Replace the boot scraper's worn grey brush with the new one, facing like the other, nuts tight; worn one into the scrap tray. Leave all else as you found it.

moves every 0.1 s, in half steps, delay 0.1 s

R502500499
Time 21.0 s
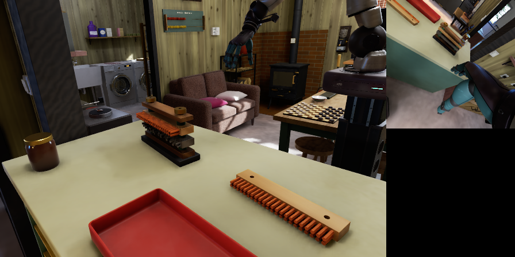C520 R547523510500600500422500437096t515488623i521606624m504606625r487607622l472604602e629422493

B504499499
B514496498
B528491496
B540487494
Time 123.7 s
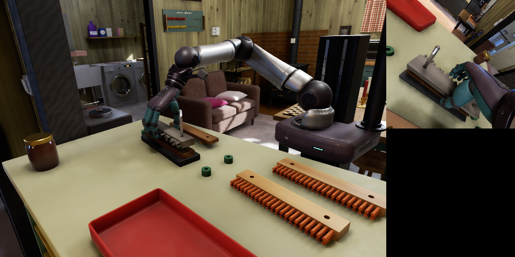C520 R473562427500600500426500433064t515507624i521586625m504586625r488586622l473586610e548508517

Rt500506500i500495500m500495500l499500499
Rt500505500i500495500m500495500r500495500l499502499
Rt500504500i500495500m500495500r500495500l499503498
Rt499504500i500495500m500495500r500495500l499504498
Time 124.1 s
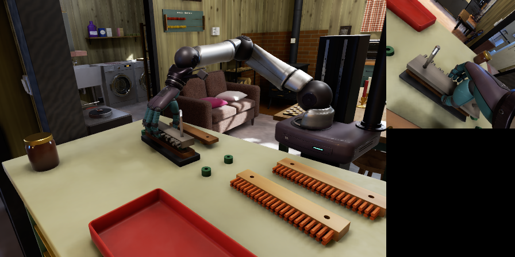C520 R473562427500600500426500433051t516513624i521580625m504579625r488580622l473582611e548508517

Rt499499500i500501500m500495500r500495500l499508498
Rt499500500i501500500m499500500r500495500
Rt501510499i500494499m500498499
Rt502522497i500488499m500496499r500497499
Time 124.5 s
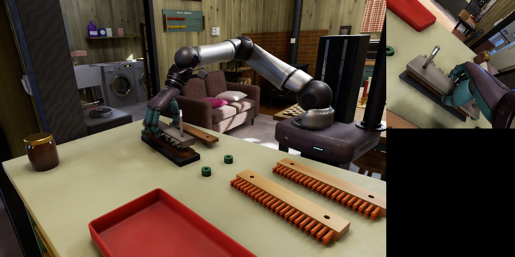C520 R473562427500600500426500433049t515514624i521579625m504578625r488575622l472590609e548508517

R503496501t502529494i499485498m501493498r500496499
R503488501l500499500
R503476501i500484497m500491498
R503466501
R502462499l500498500
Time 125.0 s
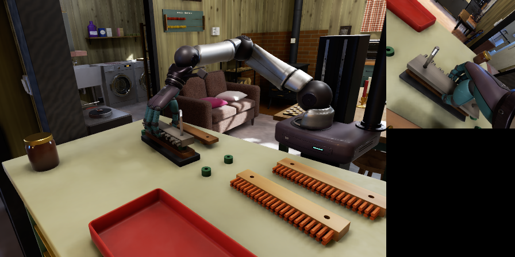C520 R473560428500600500426500433047t516516624i521579625m504577625r487575622l472589609e548507516

R502458499
R502458499
R503458501e503494496
R504460500t501528493l500499500
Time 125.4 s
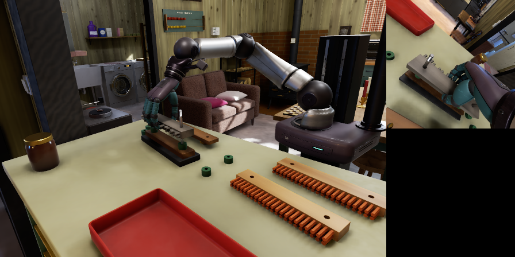C520 R473554427500600500426500433047t516516624i521578625m504577625r487575622l472587609e549505515

R503460501
R503458501
R504458498l500499500
R502458499
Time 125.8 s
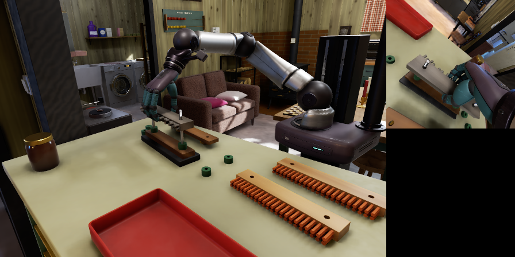C520 R473547428500600500426500433047t516516624i521578625m504577625r487575622l472586609e550503515

R502460499
R503460501
R504460500l500499500
R504460500e499494494
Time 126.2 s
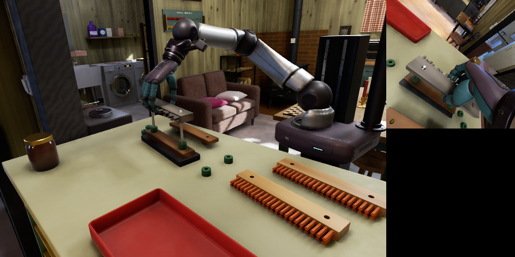C520 R473541428500600500426500433047t516516624i521578625m504577625r487575622l472585609e551501513

R503462501
R503464501
R502476499
Rt499527494l500499500
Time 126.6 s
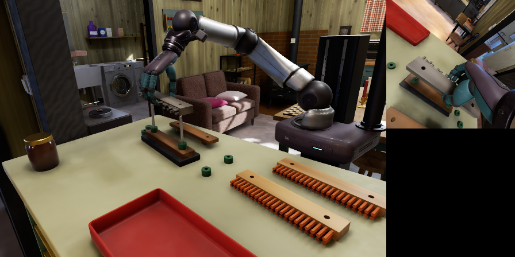C520 R473535428500600500426500433047t517516624i521578625m504577625r487575622l472584609e551500512

hold
R503498501
hold
hold
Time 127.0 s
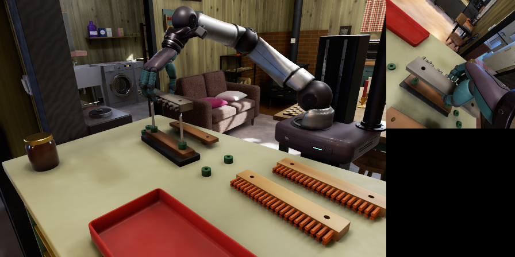C520 R473534427500600500426500433047t516516624i521578625m504577625r487575622l472583609e551500512

hold
hold
hold
R503492501
R503486501
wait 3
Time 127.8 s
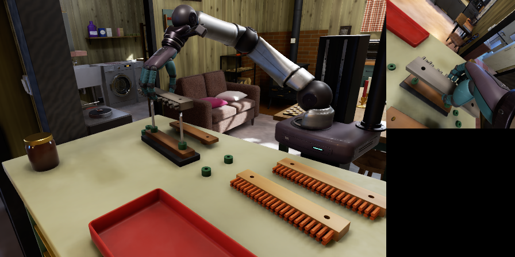C520 R473533428500600500426500433047t516516624i521578625m504577625r487575622l472583609e551499512

Rt499528493l500499500
hold
hold
R505488491
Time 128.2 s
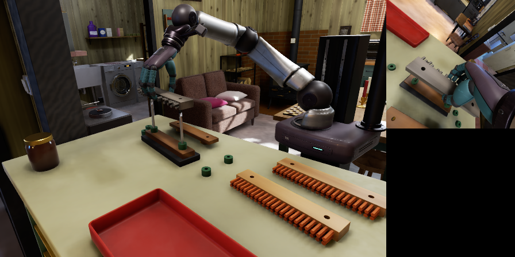C520 R473533428500600500426500433047t515516624i521578625m504577625r487576622l472582609e551499512

R507480477
R511476444
R516478413500498500500e476482445
R523482385e468482429
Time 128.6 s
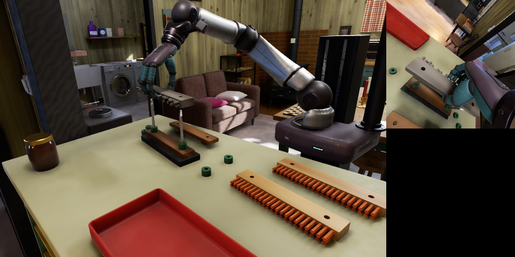C520 R474530420500600500426500432047t515516624i521578625m504577625r487576622l472582609e549497506

R525486371e465484417
R526490364500498500500
R527492361498496501500
R527496361
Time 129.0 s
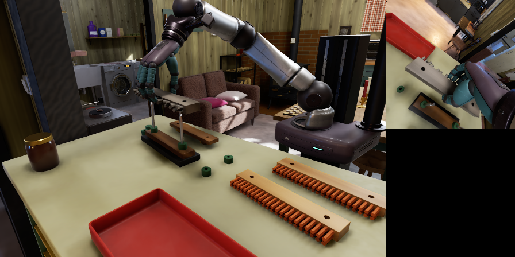C520 R478528397501600500427501431047t515516624i521578625m504577625r487576622l472582609e543494491

R525500362499498503500e471498394
R525504362501498502500e472506389
R525510362e472514387
R526514364500498500500
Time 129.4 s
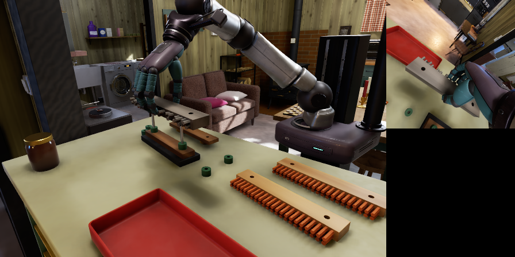C520 R481529373500600500428501430047t515516624i521578625m504577625r487576622l472582609e538494472

R526520364498496501500
R525530366
R524540369e492538382
R523552376498498501500e492546386
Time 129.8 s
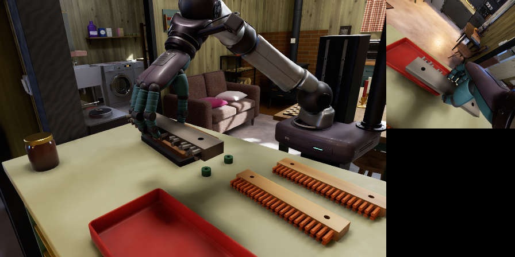C520 R485534349500600500430500429047t515516624i521578625m504577625r487576622l472582609e535498452

R521564381
R520580393
R518594407501498502500
R516610426
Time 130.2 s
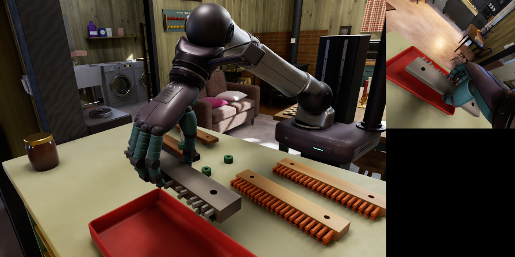C520 R488547329500600500430500428047t515516624i521578625m504577625r487576622l472582609e535507435

R511618444e490560452
R508612465
R505596482
R504566494
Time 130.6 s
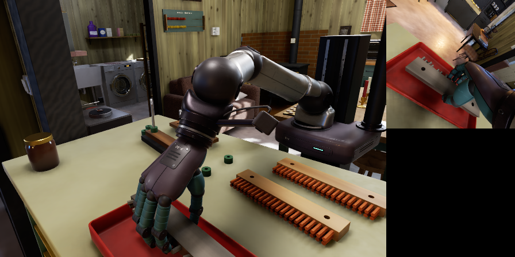C520 R489567321500600501431500428047t515516624i521578625m504577625r487576622l472582609e533516428

R502542499
R499520503
hold
hold
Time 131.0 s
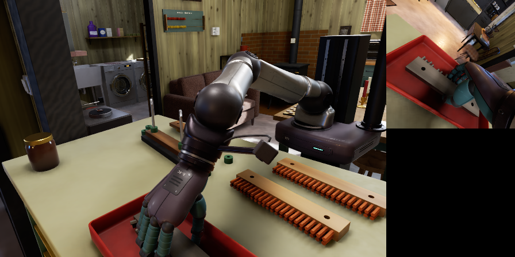C520 R489573321500600500431500428047t515516624i521578625m504577625r487576622l472582609e532517428

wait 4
R500496504
hold
hold
Rt500514498i499492499m501496499r500497499
R502496504t501500500i500499500m500499500r500499500
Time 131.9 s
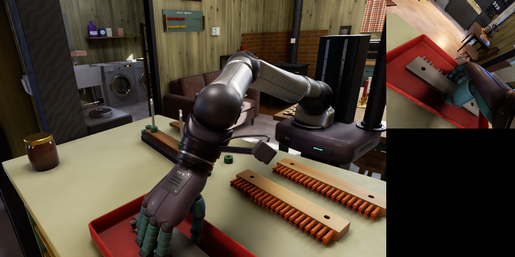C520 R489573321500600500431500428047t515515624i521578625m504577625r487576622l472582609e532517428

Rt500498500i500502500m500502500r500502500l500502500
R502494504t500497500i500505500m500505500r500505500l500503500
R500484504t499491500i500511500m500511500r500513500l501507500
R500474504t500482499i500518500m500518500r500518500l500513497
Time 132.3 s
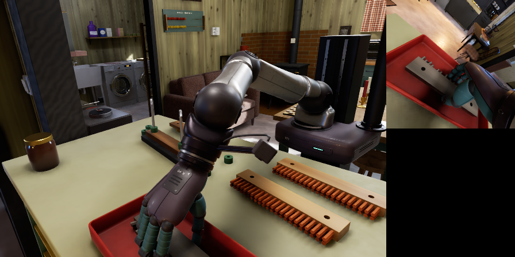C520 R489572321500600500431500428058t515510625i521584625m504583625r487582622l472586609e532517428

R502462504t500486500i500513500m500514500r500516500l500509497
R507456505l500507497
R524458517t500499500e502478519
R544466532
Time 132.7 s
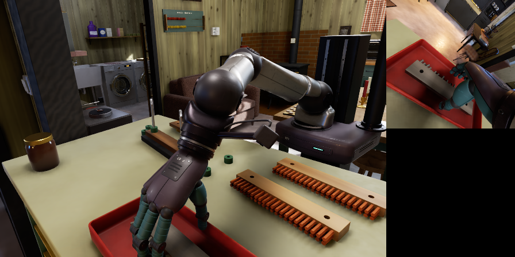C520 R490566322500600500431500428085t515496624i521597625m504596625r487597622l473595607e534514429

R571474550498502501500
R590482563500504500500e509434571
R603488572500506500500e516430575
R606494573
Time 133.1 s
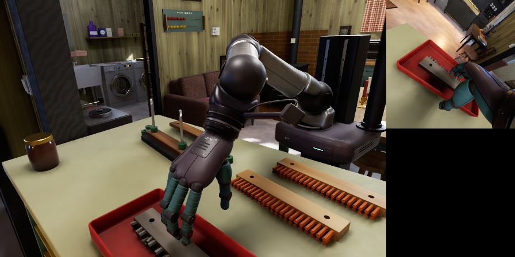C520 R504562331499600500429499429084t515497624i521597625m504596625r487597622l473596607e535503441

R609498574499504498500
R609502574501504497500e535438559
R609504574501504497500e539442554
R605508572502504499500e540446547
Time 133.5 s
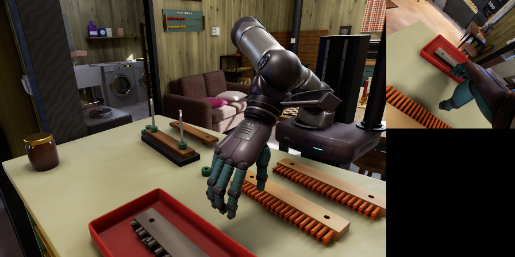C520 R523562343500600499427499431084t515497624i521597625m504596625r487597622l473596607e541491452

R596512567500504500500e540452538
R583518558502504499500e536462529
R560522542e524476517
R540522528e514488507
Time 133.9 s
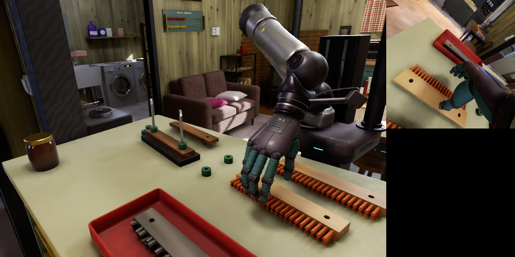C520 R538565353500600500426500433084t515497624i521597625m504596625r487597622l473596607e548484457

R520518515e504496500
R509514509500500500500e499500498
hold
hold
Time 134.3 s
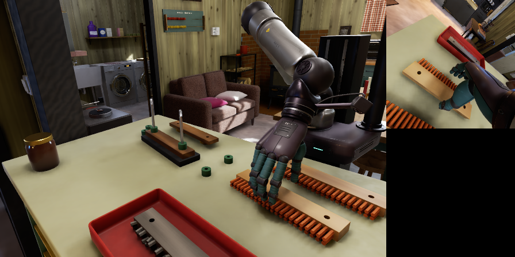C520 R540568355500600500426500433084t515497624i521597625m504596625r487597622l473596607e548483458

R501500502
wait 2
R501504502t500501500i500499500m500499500r500499500l499501500
R500512500
R499524498
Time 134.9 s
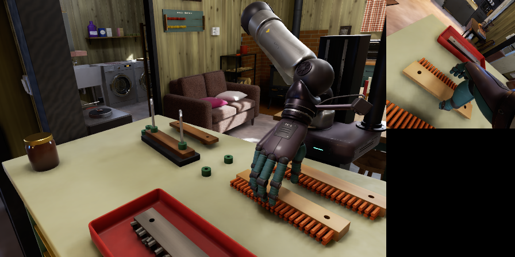C520 R540569355500600500426500433083t515498624i521596625m504596625r487597622l472596607e548484457

R499532498
R502532499
R503524501
R501514502
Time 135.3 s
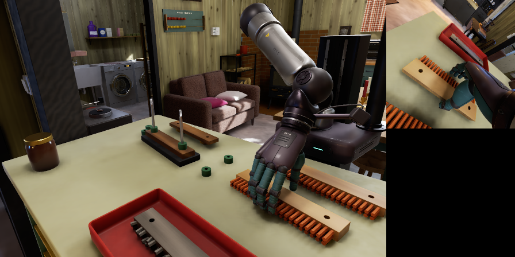C520 R540574354500600500426500433082t515498624i521596625m504596625r487597622l472596606e547485455

hold
hold
hold
Rt500506500i500495500m500495500r500496500l500497501
hold
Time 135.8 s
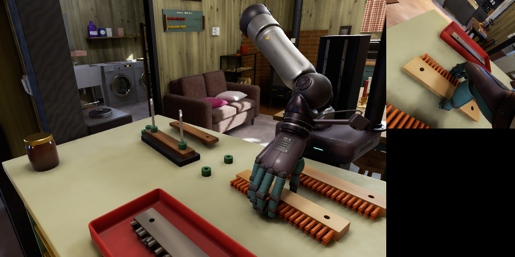C520 R540575354500600500426500433082t515498624i521595625m504595625r487597622l472596606e546485454

Rt500505500i500495500m500495500r500496500
Rt500505500i500495500m500495500r500496500l501490502
Rt500505500i500495500m500495500r500496500l501490502
Rt500501500i500495500m500495500r500496500l500491501
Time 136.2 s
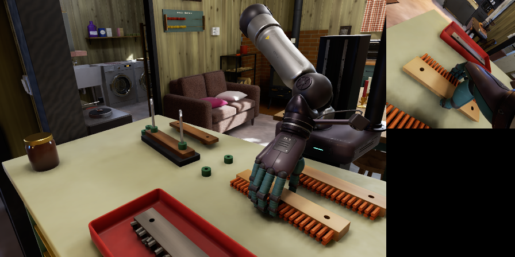C520 R540575354500600500426500433069t515505624i521588625m504588625r487591622l473588609e547485454

Ri499500500m500495500r500496500l500495500
Rt500502500i500499500m501500500r500493500l499500500
Rt500511500i500496500m500499500l500502500
Rt501519499i500491500m500498499
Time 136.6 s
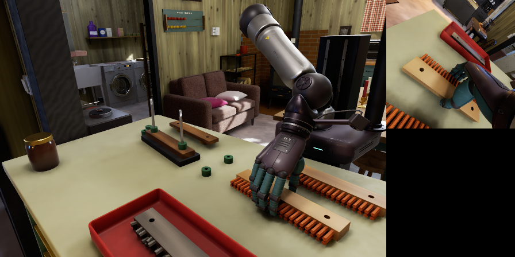C520 R540575354500600500426500433067t515504624i521588625m504586625r487584622l472583609e547485454

Rt501523499i500489500m500495500r500497499
R501492502
R501484502t501522498i500487499m500493499l500498500
R501468502t500521498e504496513
